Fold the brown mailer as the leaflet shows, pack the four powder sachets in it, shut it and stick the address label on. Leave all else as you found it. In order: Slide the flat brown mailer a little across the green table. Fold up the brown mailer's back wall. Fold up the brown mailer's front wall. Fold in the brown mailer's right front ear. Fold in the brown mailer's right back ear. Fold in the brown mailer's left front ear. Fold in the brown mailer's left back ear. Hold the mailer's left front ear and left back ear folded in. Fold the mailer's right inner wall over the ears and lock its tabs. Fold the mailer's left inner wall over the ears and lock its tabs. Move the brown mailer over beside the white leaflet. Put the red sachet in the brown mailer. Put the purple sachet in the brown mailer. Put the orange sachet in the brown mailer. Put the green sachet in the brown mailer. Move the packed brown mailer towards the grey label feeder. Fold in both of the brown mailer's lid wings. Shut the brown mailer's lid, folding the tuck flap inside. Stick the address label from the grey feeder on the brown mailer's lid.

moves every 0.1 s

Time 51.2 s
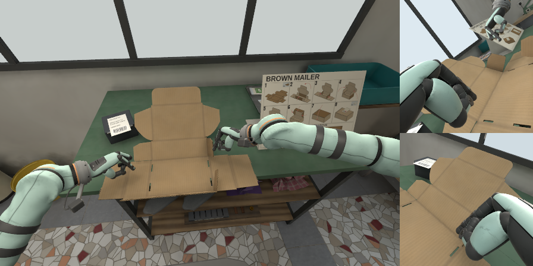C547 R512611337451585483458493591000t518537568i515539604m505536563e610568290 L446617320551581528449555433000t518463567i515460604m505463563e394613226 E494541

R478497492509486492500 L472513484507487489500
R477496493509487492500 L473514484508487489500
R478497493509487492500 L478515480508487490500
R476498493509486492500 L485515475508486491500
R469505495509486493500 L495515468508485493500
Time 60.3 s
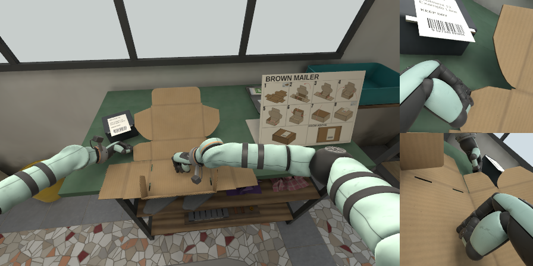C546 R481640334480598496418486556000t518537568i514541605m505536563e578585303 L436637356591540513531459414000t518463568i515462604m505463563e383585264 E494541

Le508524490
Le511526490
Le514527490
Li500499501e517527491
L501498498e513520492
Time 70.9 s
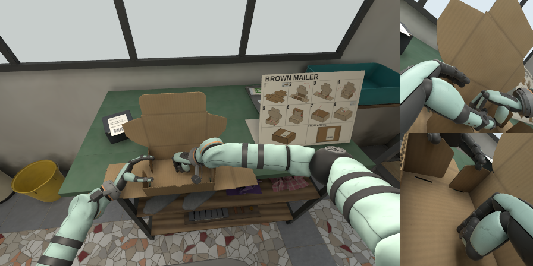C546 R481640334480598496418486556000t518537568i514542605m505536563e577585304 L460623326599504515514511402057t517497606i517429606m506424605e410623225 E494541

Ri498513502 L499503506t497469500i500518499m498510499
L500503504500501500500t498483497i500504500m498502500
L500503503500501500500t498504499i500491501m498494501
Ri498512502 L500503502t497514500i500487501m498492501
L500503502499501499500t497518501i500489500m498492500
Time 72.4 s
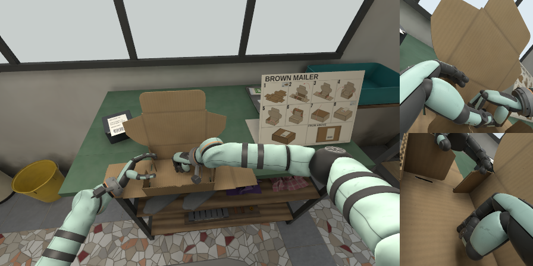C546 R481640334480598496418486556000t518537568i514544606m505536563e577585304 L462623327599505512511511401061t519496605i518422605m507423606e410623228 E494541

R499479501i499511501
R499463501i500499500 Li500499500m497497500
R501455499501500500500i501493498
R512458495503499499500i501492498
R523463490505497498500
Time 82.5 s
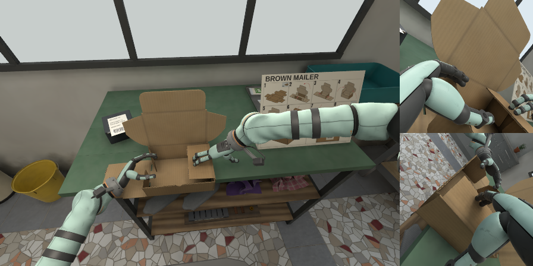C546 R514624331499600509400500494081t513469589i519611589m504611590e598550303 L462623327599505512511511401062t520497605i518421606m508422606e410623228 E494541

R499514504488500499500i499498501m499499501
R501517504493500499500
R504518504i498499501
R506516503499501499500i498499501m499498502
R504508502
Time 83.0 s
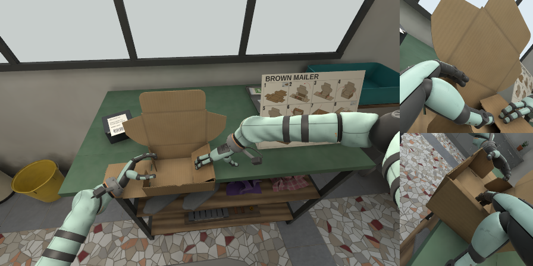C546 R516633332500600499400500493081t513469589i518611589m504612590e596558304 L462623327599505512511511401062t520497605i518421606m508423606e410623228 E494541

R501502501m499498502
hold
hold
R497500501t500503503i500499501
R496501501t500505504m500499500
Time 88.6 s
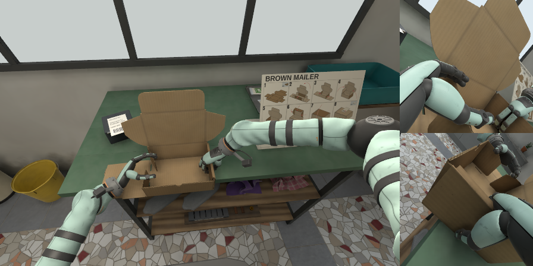C546 R510639334500600500400500490003t513533603i519549604m503549603e590564306 L462623327599505512511511401062t520497605i518421606m508423606e410623228 E494541

Rt506535477i498482492
hold
hold
hold
hold
R499501500t503520491i502490496m501494497
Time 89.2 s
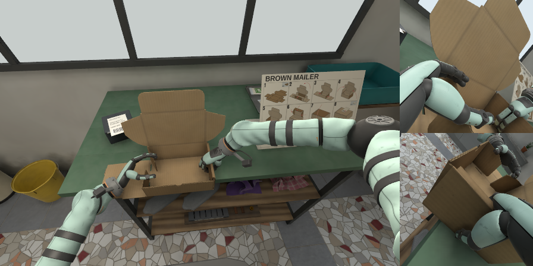C546 R510639333500600499401500490003t512533603i513549604m503549603e590564306 L462623327599505512511511401062t520497605i518421606m508423606e410623228 E494541

R499502500t501500500i500499500m500499500
R500504500t500499500i500501500m500501500
R501505500t500499500i499502500m500502500
R501506499t500499499i499502500m500502500
R502507499m500502500
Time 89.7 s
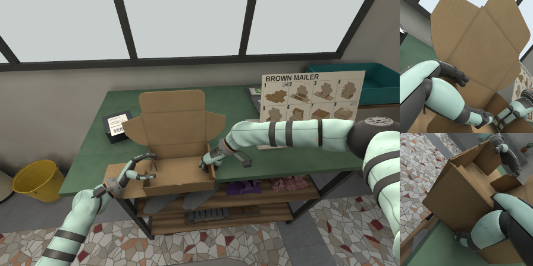C546 R511640334500600500400500490009t512530603i513551604m503551603e590565306 L462623327599505511511511401062t520497605i518421606m508423606e411623228 E494541

Rm500499500
Ri499502500m500498500
Rt501497502i502502501m501503502
Rt501502500i504499500m501502501
Rt501507498i504496499m501500500
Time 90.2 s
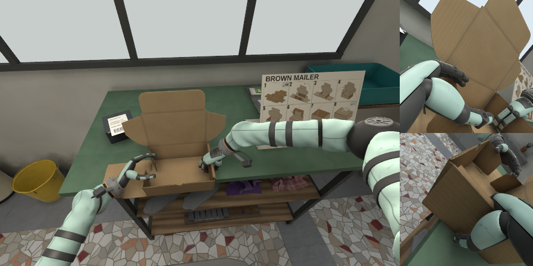C546 R511640334500600500400500490011t513528604i515551604m503553605e590565306 L462623327599505511511511401062t520497605i518421606m508423606e411623228 E494541

R502507499t500497501i502503501m500501501
R503508500t500494501i502504501
Rt500493502i502505502
Rt500497501i502505502m500502501
R500500501i501505501 L500500501500500500500
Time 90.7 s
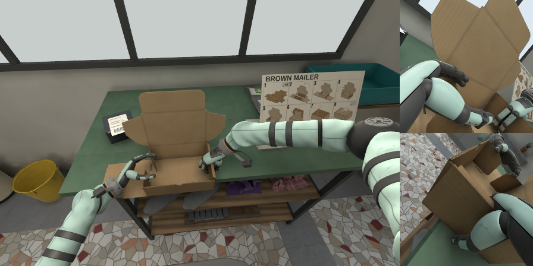C546 R511640334500600500400500490015t513524604i518551605m504553605e590565307 L462623328599505512511511401062t520497605i518421606m508423606e411623228 E494541

R500500501t500501500i501506502
Ri500503501 L500501501
Ri499501500
Rm500499500
hold
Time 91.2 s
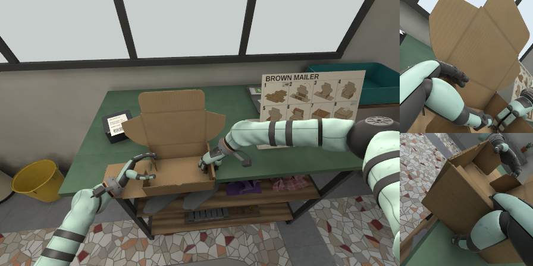C546 R511639334500600500400500490017t513525605i518555605m504554605e590564306 L462623327599505511511511401064t517498605i518421606m506423606e410623228 E494541

R502505500 L499504500
R505511499i500500501 L499508500499499498500
R506514498500500500500 L499509501
Ri500500501 L500509501
R506514499
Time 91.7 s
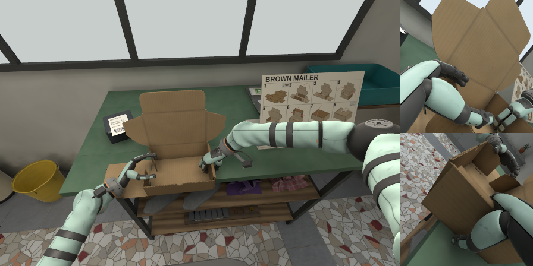C546 R511640335499600500400499491016t513525605i517554605m504553605e591566307 L462624328599504512511511401063t520497605i518421606m508423606e412623229 E494541

Rm500501500
Ri501500500 L500507502
R505512501t500506500i501495500m500495500
R503507503m500495500
R502504504501498499500t500506500m500495500
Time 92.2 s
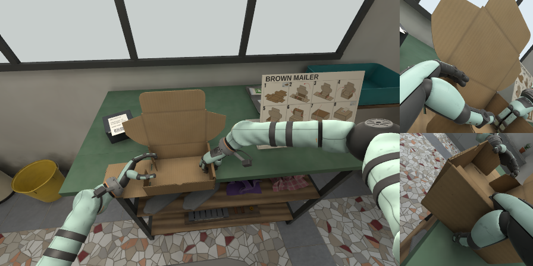C546 R511639335499600500400499490011t513528605i518554606m504551605e591566307 L462624328599504512511512401063t521497605i518421606m508423606e411623229 E494541

R502502503t500506500i500493500m500499500
R502502502500500499500t500500499i499492499
R501502502i499491499m500500499 L499507501499499498500
Rt500503499i500492499m500498499
Rt501520493i499487495m500494497
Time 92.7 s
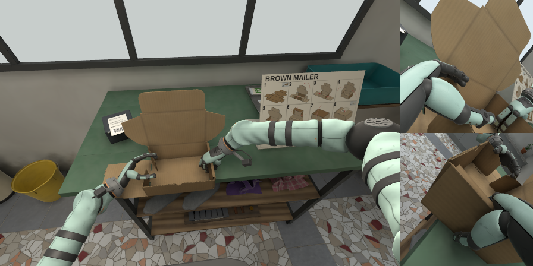C546 R510639335499600500401499489007t513530604i518549607m504550605e590565306 L462623328599504512512512401063t521497605i518421606m508423606e411623228 E494541

Rt504533484i498477488m500488495
Rt506541473i497470481m501485492
R501502502t506539474
Rt506539474i497471482
hold
R501503501t502522490i498485493m497492496
R502504501t499500500i499500500m499500500
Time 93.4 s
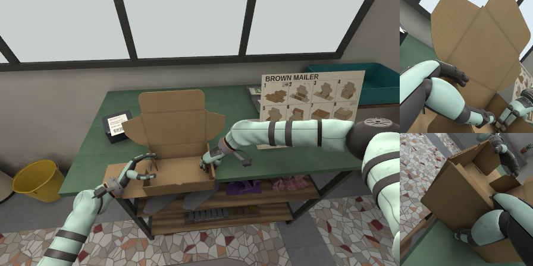C546 R510639335500600501401500489003t514533604i519548606m508548605e590565306 L462623328599504512512512401062t521497605i518421606m508423606e411623228 E494541

R502506501t500499500i500501500m501501500
R502507501t500498500i501501500m501501500
R503509501t500499500i500502500m501502500
R503510501t500498500i500504500m501503500
R503511501t500496499i500506500m500502500
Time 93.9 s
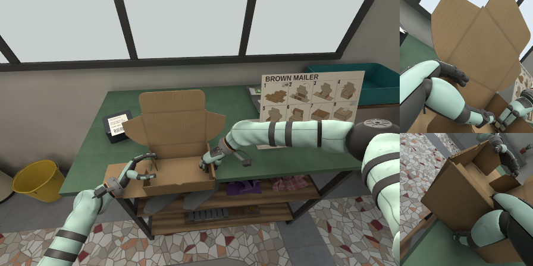C546 R511640335499600501401499489008t514529605i518549605m508551605e590566307 L462624328599504512512512401062t521497605i518421606m508423606e412623229 E494541

Ri500507501m500499500
Rt500498499i500508501
hold
Rt500500501i500509502
R503509501t499503501i500505501m495498501 L499503501
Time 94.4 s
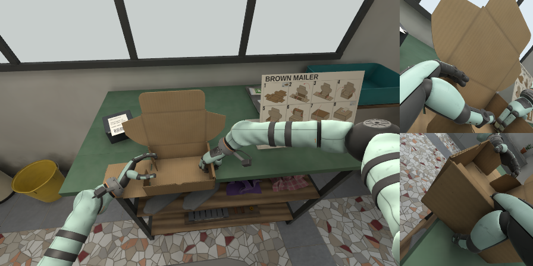C546 R511640335499600501401499489012t513526604i518551604m508552604e590566307 L462623328599504512512511401062t521497605i518421606m508423606e412623229 E494541

R503508500t500508498i499497500m495499500 L499496501
R502507500t502522491i499488496m497495498 L490491501
Rt504530483i499481491m499492495 L474488500
Rt503522489i499486494m500494497 L461486498
Rt502519491i500487495 L456486497500501500500t499502500i500499500
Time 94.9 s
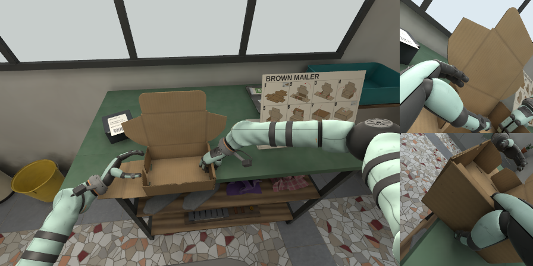C546 R511640334500600500401500489004t513532603i517548604m504549603e590566306 L449618327599503512512510401066t513500605i518421605m504420606e405620226 E494541

Rt502520491m500494498 L461488496500503505500
Rt502519491i500488495m500495498 L473489495501505511500t500501500
R503506499t502517493i499490496m500496499 L482489494501506515500
Rt501514494i499492497m500497499 L484490493501507517500
Rt501512495i499493497 L484490493501507517500
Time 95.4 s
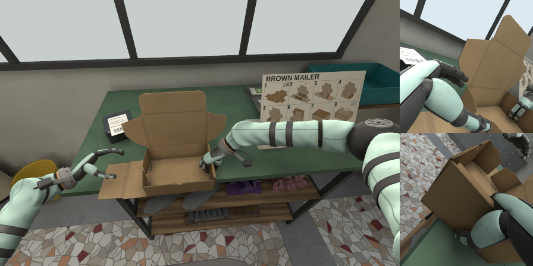C546 R511640334500600500401500489004t514531603i518548604m503549604e591565306 L435613323596528502499513401068t513501605i518420606m504420606e390610226 E494541

Rt501510496i499494498m500498499 L485490493501507516500
Rt500509497i499495498 L489492495501505512500
Rt501510496i499494498 L495495498501503506500
Rt501512496i500493498m500497499 L500498500500501502500
Rt501514495
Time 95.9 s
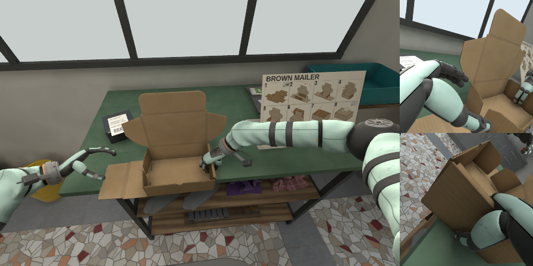C546 R511640334500600500401500489005t513531603i517548604m503549604e591566306 L430611321591541497491514401068t513501605i518420606m504420606e383602228 E494541

Rt501515494i500491497m501496499
hold
Rt501514495i499491497
Rt501513495i499492497 L502499500
Rt501512496i499493498 L503499500
Rt501511496i499494498m499497499
Rt501510497
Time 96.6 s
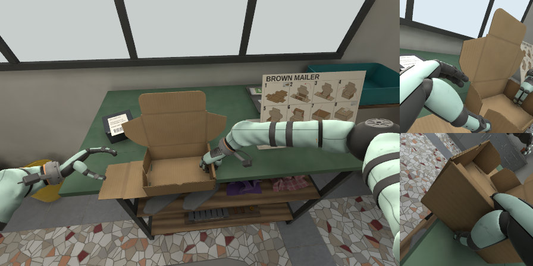C546 R511640334500600500401500489005t513531603i518548604m504549604e591566306 L431611321591541497491513401068t513501605i518420606m504420606e383602228 E494541

Rt501509497i500495498m500498499
Rt501508498i500496499 L501499500501500501500t500503500i500497500m500496500
Ri500497499m500499499 L498500498505502506500t500509499i500492499m500491500
L496501495508504512500t500514496i500487496m500486497
Rt500507498i500496499 L495502494510504515500t500516493i500485492m500484493
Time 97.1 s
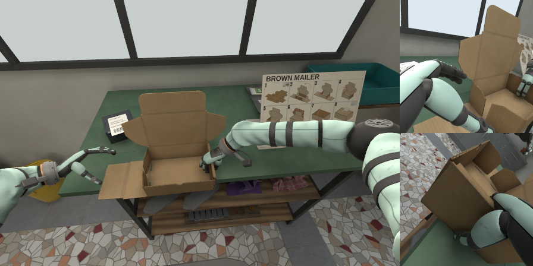C546 R511640334500600500401500489005t513531604i518548604m503549604e591566306 L429612320587550497486519403080t513509603i518412604m504412605e382601227 E494541

Rm500498500 L495502494510504515500t501517491i500483490m500485492
L495502493510505515500t498517488i500482487m500486490
L495502493510505516500t500511491i500488491m500487491
Rt500506498i499497499m500499500 L495502493510504515500
Rt500505498i500498499 L496502494510504515500t501502497
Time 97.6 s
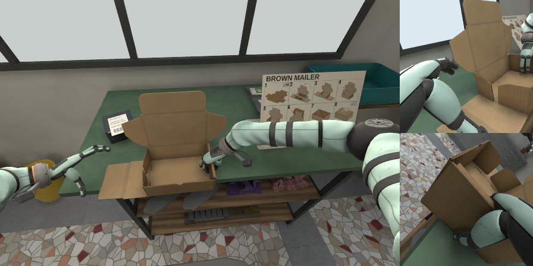C546 R511640334499600500401500489005t513530604i518548604m503549604e591566306 L425615316567574504470533411080t513530590i518391590m504390592e380599223 E494541

Rt500504499i500498500 L496502494510505515500
L495502493510505515500
Rt500507498i500496499 L495503493510504515500
L496503493510504515500
Rt500505498i500498499 L496502493510505515500
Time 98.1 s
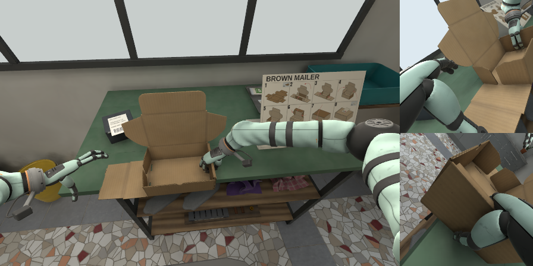C546 R511640334499600500401499489005t513530604i518548604m503549605e591566306 L421617313546588515453538420080t513531589i518390590m504389591e380599219 E494541

Rt500504499 L495503493510505515500
Ri500499500 L495503494510504515500
Rt500506498i499497499 L496503493510504515500
Rt500508497 L496504493510504515500
Rt500507497 L496503493510504515500
